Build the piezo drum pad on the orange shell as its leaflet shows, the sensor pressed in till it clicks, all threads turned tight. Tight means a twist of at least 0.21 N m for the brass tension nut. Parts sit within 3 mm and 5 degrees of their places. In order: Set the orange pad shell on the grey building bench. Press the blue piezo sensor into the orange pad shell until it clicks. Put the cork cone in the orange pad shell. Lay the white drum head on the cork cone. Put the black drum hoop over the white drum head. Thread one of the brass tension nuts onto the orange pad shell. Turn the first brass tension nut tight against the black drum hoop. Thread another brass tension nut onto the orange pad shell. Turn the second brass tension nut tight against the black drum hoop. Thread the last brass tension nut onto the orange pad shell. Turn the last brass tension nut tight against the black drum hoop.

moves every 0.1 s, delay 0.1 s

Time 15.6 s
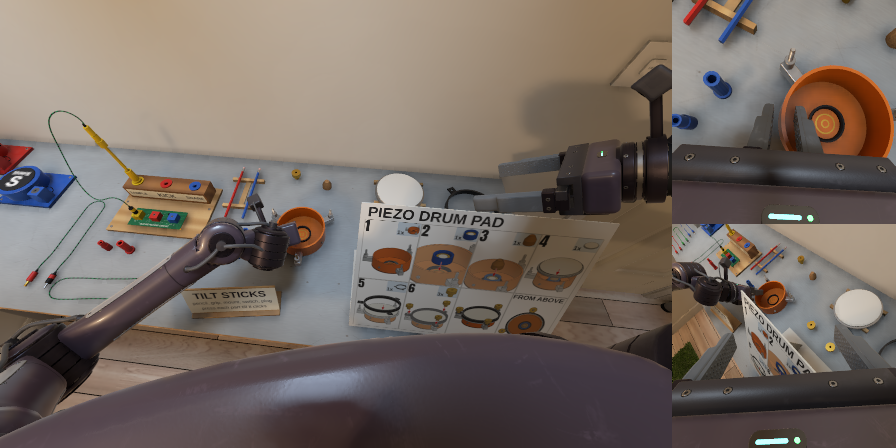C558 R557575315432562539564524573110e622541211 L462648338486579560595494530024e399603257

hold
hold
L501487496
L499475493500501499538
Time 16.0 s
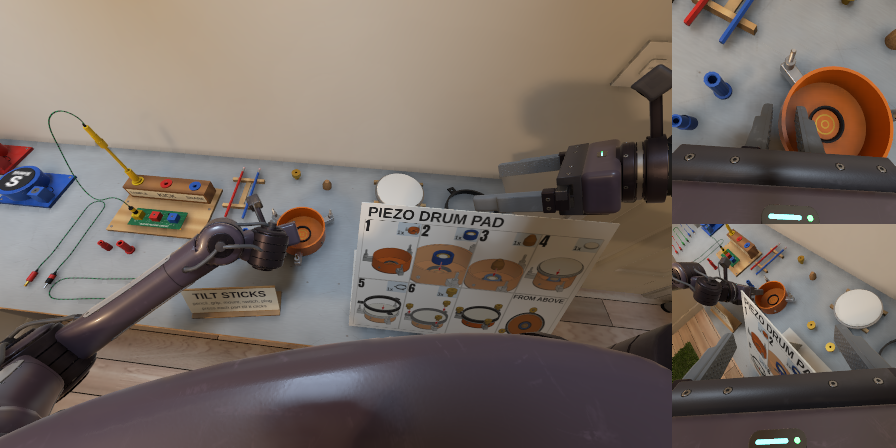C558 R557575315432562539564524573110e622541211 L462648337486579560595494530024e399603257

L486472492501505500500
L473475492503509501500
L466486495503511501500e457472480
L465497498503511500500e448458475
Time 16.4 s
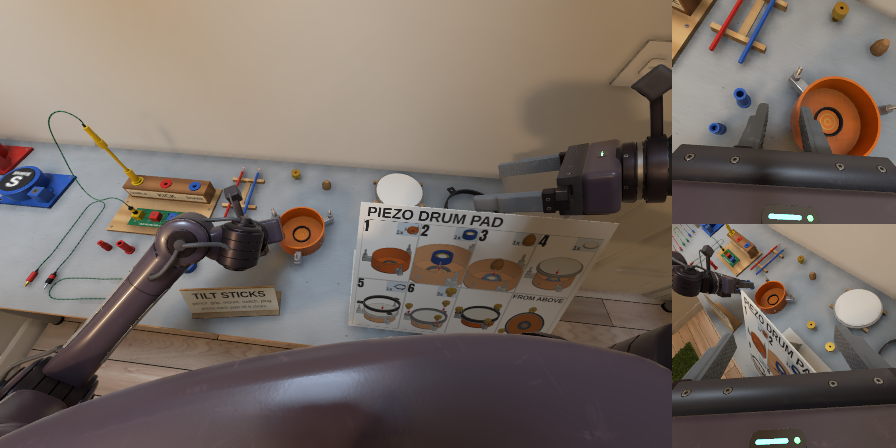C558 R557575315432562539564524573110e621541211 L455636335492577563598493520041e400608247

L464502499504512500500e453454469
L461502497504514501500e458448466
L457500494504516501500e463439466
L455499490504517501500
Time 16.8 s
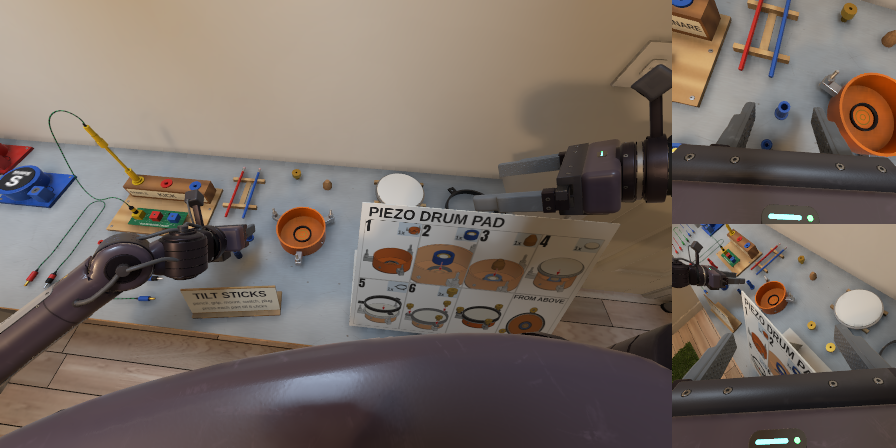C558 R557575315432562539564524573110e622541211 L439637334505574567600494500062e380588234

L456500484502517502500
L459499479500517502500
L462499474499517502500
L465501471498517503500
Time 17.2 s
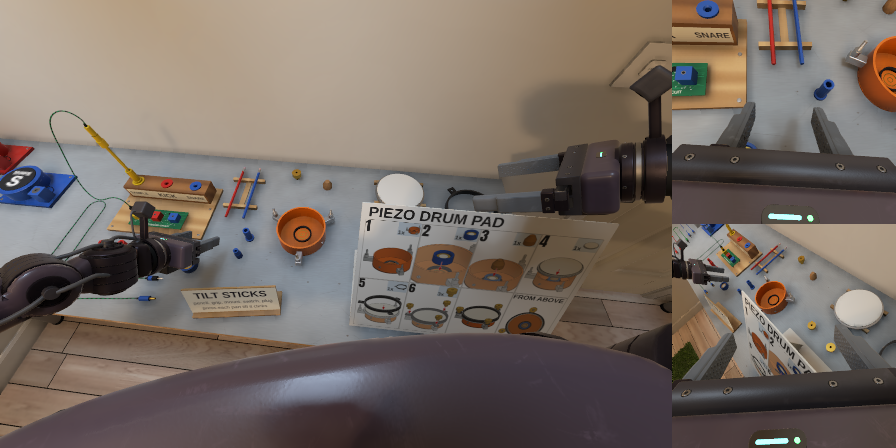C558 R557575315432562539564524573110e622541211 L420637326520573565596497474062e370557223

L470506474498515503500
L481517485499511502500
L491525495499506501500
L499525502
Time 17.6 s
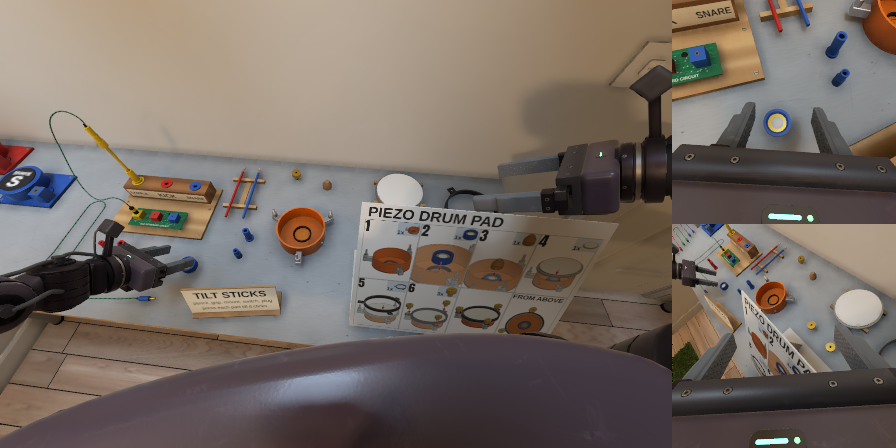C558 R557575315432562539564524573110e622541212 L409643318530575558589499455062e371538223

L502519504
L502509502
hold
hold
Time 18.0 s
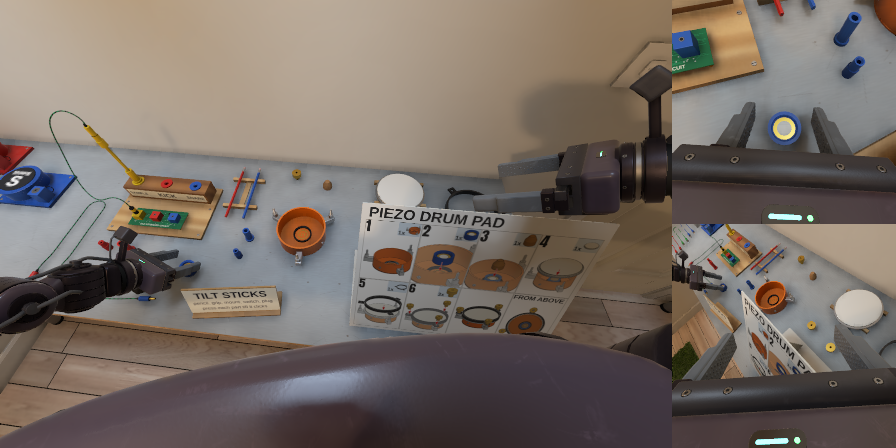C558 R557575315432562539564524573110e622541211 L409650319530576558589499454062e370549223

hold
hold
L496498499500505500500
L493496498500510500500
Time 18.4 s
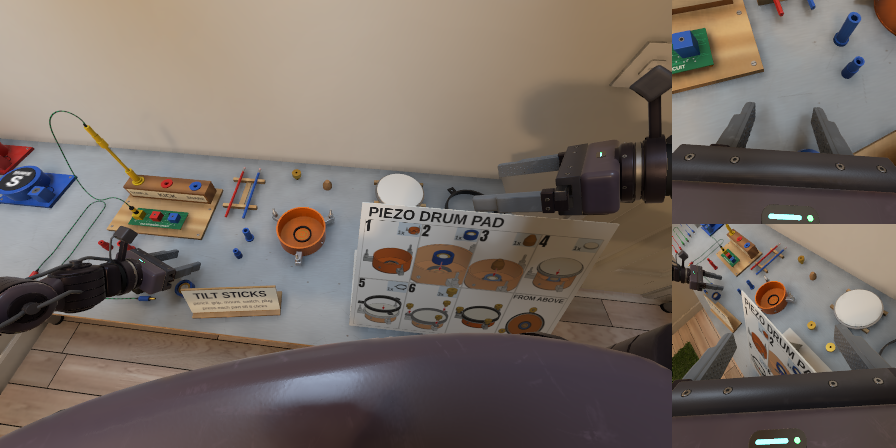C558 R557575315432562539564524573110e622541211 L408649319532576557587499452062e370549223

L491495496500513500500
L491495494500516500500
L493495492500517500500
L497496489501517500500
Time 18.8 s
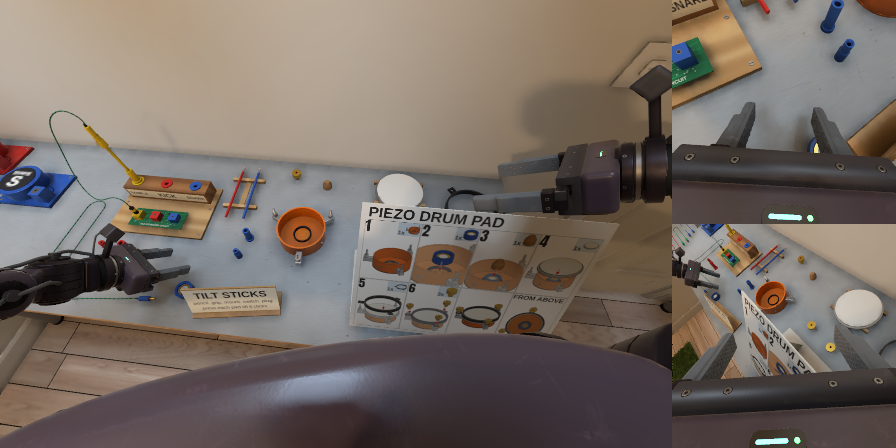C558 R557575315432562539564524573110e622541211 L405648317543576549576499435062e370548223

L503496486501517500500
L508497482500518499500
L514499479500518499500
L517501478501516499500
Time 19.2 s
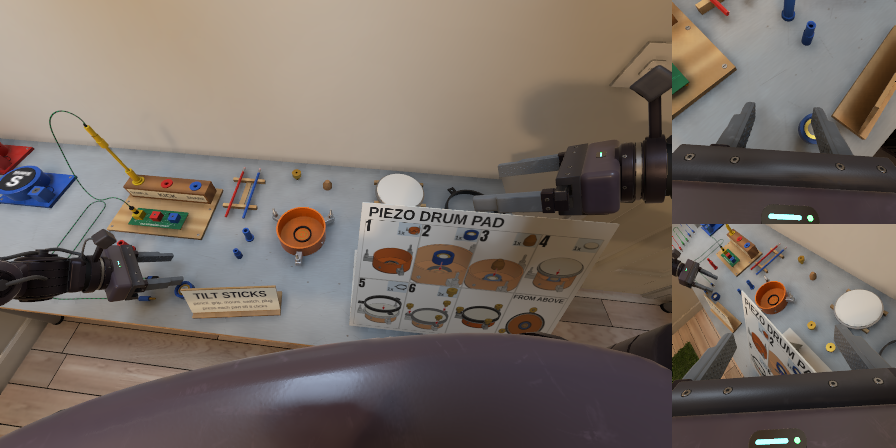C558 R557575315432562539564524573110e622541211 L407646311555575537556499417062e370548223

L514505482501512499500
L509508488500508500500
L505506494500504500500
hold
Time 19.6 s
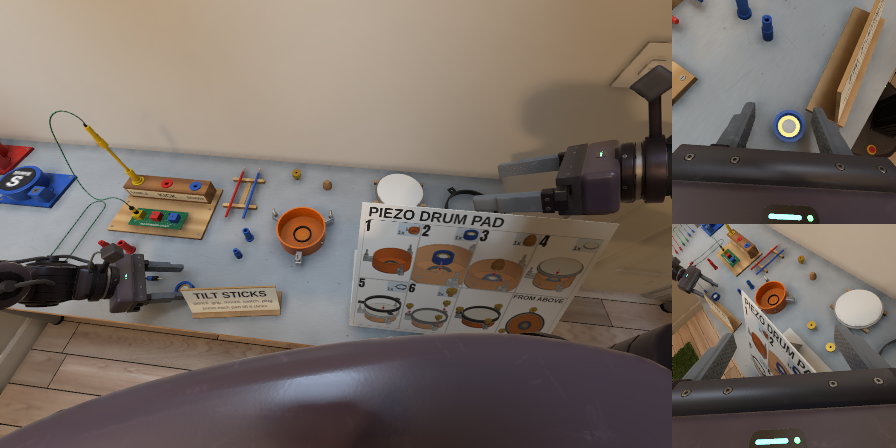C558 R557575315432562539564524573110e622541211 L412649304561574527541499409062e370551223

hold
hold
L500496496500496500500
L500493492500492499500
L501498492501492499500
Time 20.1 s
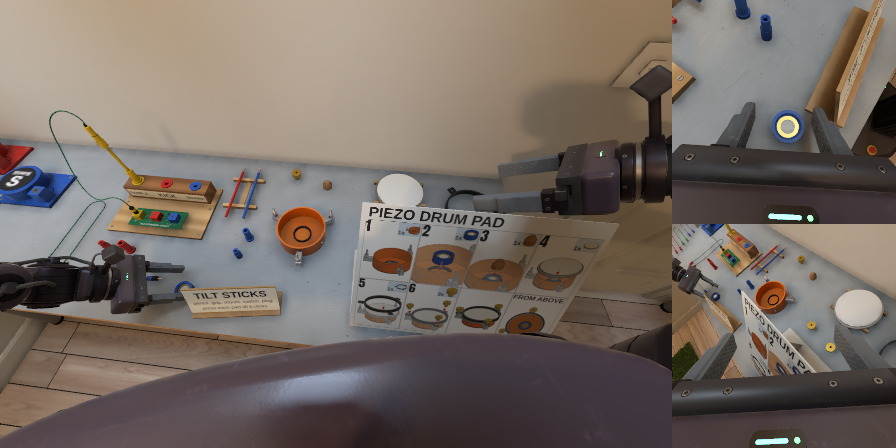C558 R557575315432562539564524573110e622541211 L412649304561574529544500410062e370548223

L501503494501494499500
L500504497500496499500
hold
L500500499
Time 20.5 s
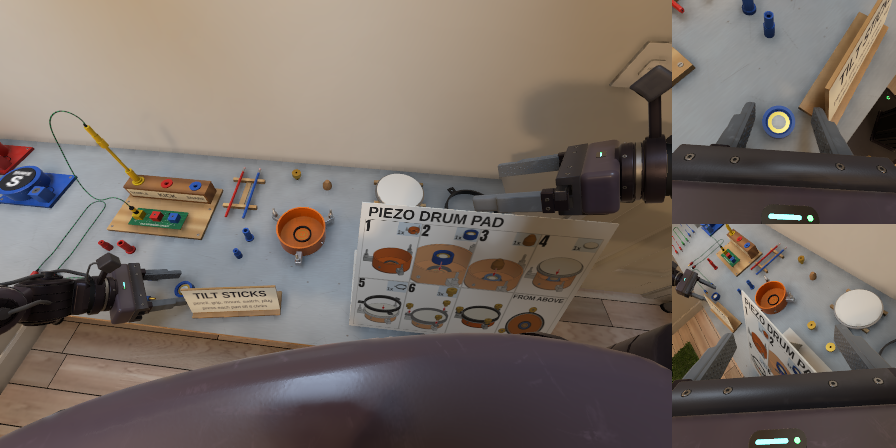C558 R557575315432562539564524573110e622541212 L412649301559573535552499415062e370542223

hold
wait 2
L501499499
hold
L501500499
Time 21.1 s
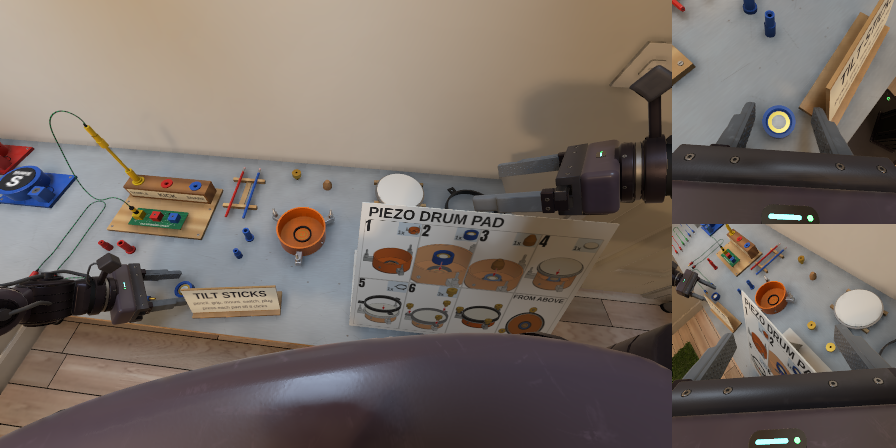C558 R557575315432562539564524573110e622541211 L412649301559573535552499415062e370542223

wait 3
L500500499
L500503499501501501500
L500505499
L500505499
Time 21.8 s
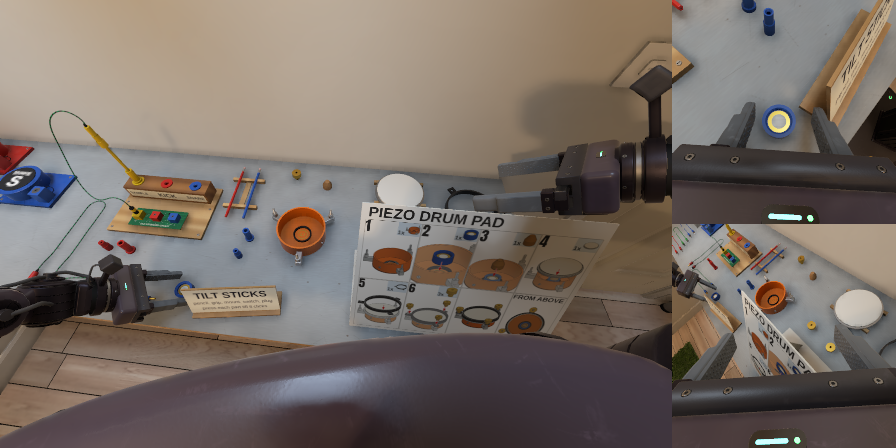C558 R557575315432562539564524573110e622541211 L412650301558573535551500414062e370543223

L501505500
L501505500
L500504499
hold
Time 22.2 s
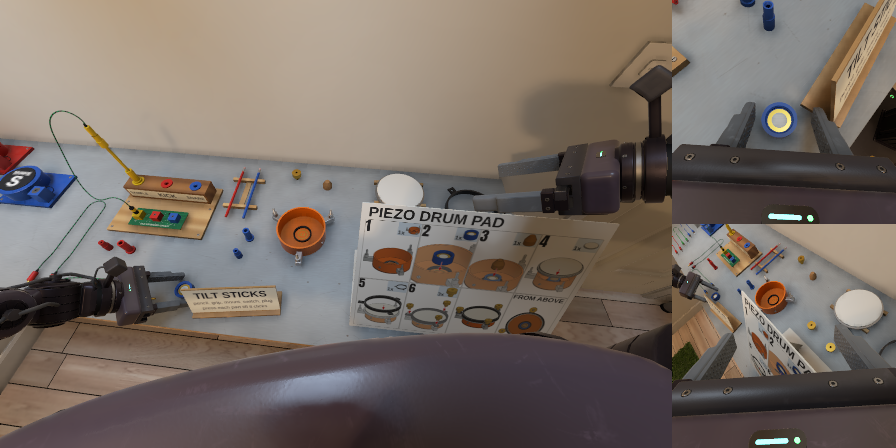C558 R557575315432562539564524573110e622541211 L412653301558573535551500414062e370546223

hold
L500499499500500500463
hold
hold
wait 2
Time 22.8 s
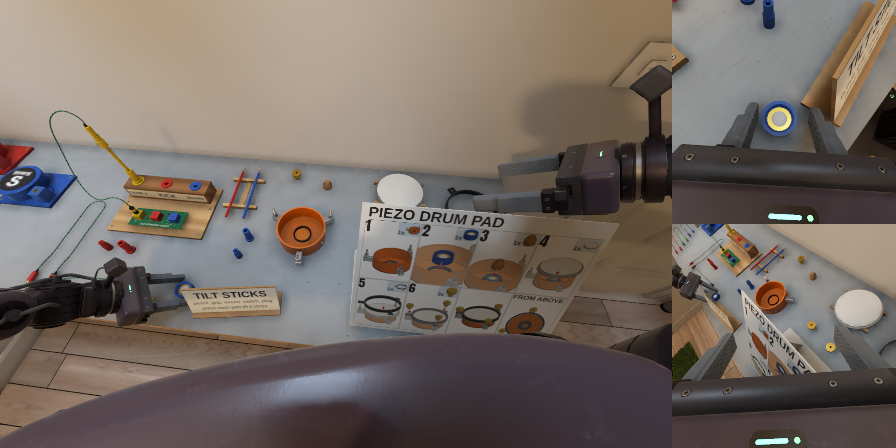C558 R557575315432562539564524573110e622541211 L412653301558573535551500414041e370546223

hold
hold
hold
L501485500
L501470500
